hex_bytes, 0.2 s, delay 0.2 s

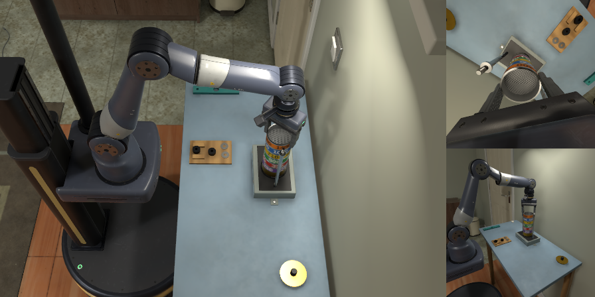R 170 1060 722, 1 100 0, -80 1 61, 75. Base. Camera 1284, 1 84 54, 100 -1 0

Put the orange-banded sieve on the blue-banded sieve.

8008008008008008002E6800800800
